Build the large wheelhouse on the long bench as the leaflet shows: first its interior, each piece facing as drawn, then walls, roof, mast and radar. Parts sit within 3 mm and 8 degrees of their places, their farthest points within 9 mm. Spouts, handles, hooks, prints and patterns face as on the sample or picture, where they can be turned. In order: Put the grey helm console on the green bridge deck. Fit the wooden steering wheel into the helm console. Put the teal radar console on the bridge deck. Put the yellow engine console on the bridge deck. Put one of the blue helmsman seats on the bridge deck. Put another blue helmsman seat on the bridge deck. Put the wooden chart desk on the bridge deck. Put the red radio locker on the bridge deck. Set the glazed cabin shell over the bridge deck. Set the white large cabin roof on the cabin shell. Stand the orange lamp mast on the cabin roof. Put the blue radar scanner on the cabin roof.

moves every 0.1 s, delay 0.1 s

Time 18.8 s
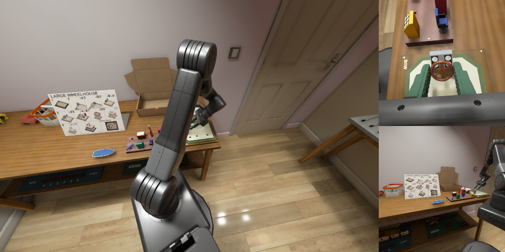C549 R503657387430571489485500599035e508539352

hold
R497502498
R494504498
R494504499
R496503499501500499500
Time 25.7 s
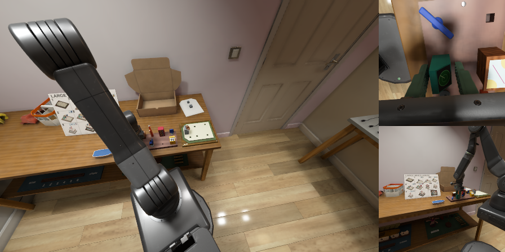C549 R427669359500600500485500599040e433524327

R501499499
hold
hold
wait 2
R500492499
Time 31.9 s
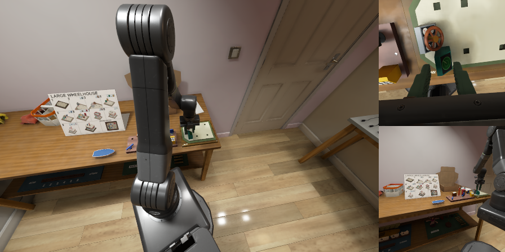C549 R502656376500600501600500506035e480519334

R477492491500536500500
R477497490500537501504
R476498491500537501500
R476498491500538500500
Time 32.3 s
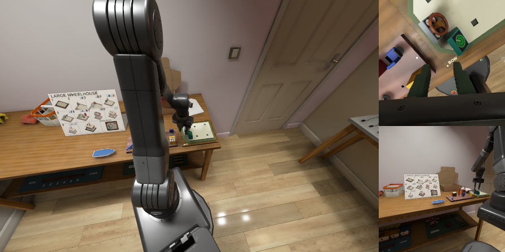C549 R492652372500600500589500454036e475515327

R476498491500538500500
R477498491500537501500
R477501491500536501500
R479504492500534500500
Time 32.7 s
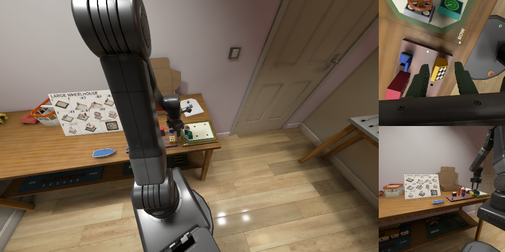C549 R482652368500600500549500413039e470513324

R484508494500526500500
R489512495500517501500
R495511497500509501500
R498507499
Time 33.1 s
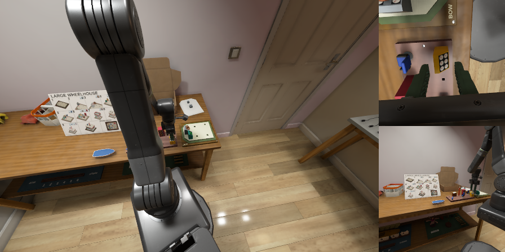C549 R476656366500600500516500401039e466514325

R499504499
R500501499500500500500
hold
R500499500
R500501500
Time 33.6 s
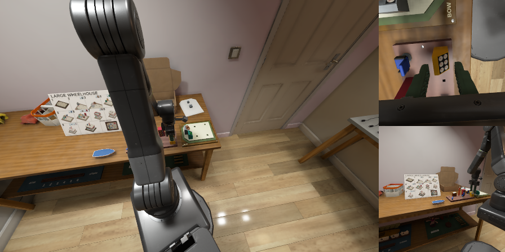C549 R476657366500600500515500401039e465515328

R500508500
R500516499
R500521499
R500522499
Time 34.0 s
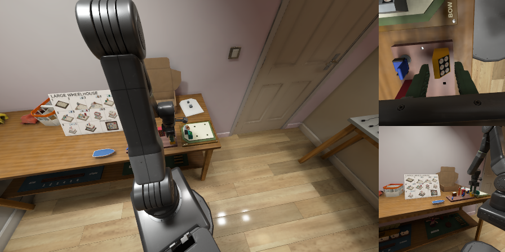C549 R476661366500600500515500401039e465517332

R500516499
R500509499
R500504499
hold
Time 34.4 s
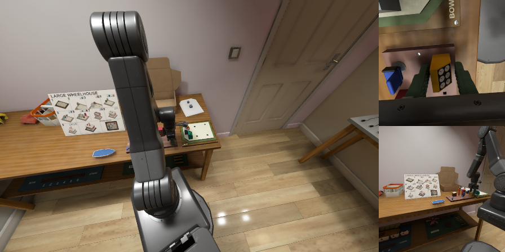C549 R476669366500600500515500401039e463522340

hold
R500499499500500500461
hold
hold
hold
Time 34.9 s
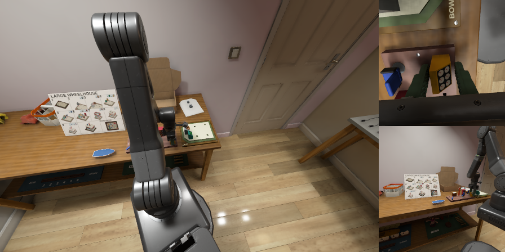C549 R476669366500600500515500401037e463522340

hold
hold
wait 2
R500492499
R500484500
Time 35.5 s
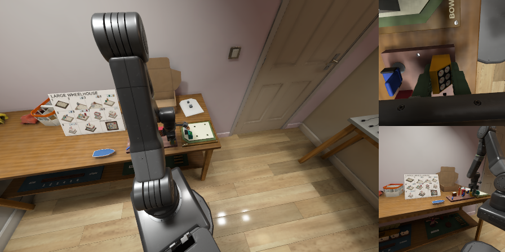C549 R476668366500600499515500401026e464521338

R500479499
R500476500500499500500
R504473505500492500500
R510472512500482500500
